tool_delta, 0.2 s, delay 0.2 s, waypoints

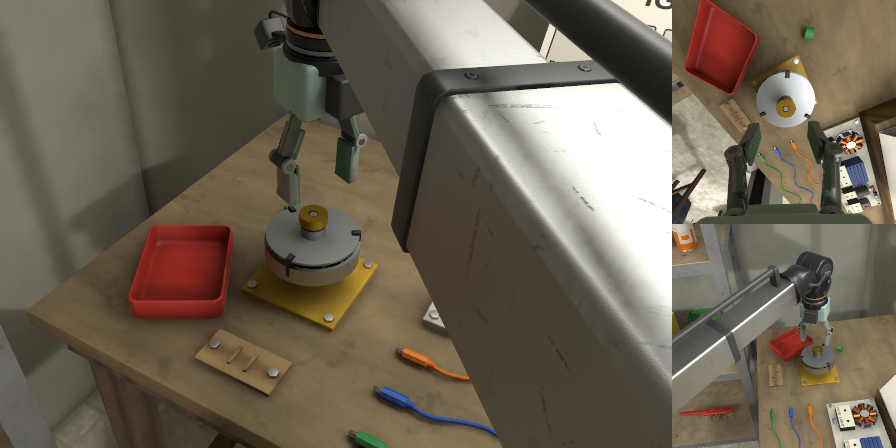R -1 327 481, 0 100 0, 79 0 61, 60. Base. Camera 481, 3 62 78, 100 -5 0

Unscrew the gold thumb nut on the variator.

R508502506500500516500 B499500500
